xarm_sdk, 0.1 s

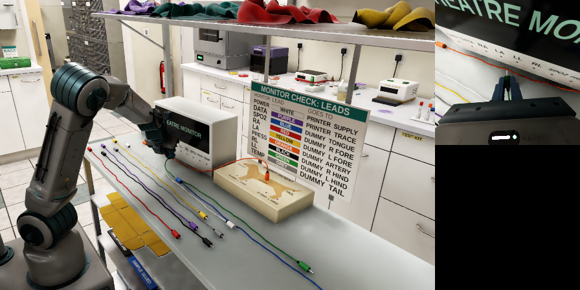R 527 168 904, 48 30 -82, 53 -85 0, 12. Base. Camera -20 -827 1437, 56 72 -40, 79 -61 1
arm.set_servo_cartesian([527.4, 167.7, 903.6, -179.8, -34.6, 31.6])
arm.set_gripper_position(90)
base.move(0.0, 0.0, 0.0)

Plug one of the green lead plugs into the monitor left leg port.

arm.set_servo_cartesian([528.3, 164.0, 908.5, -179.8, -34.6, 22.1])
arm.set_gripper_position(0)
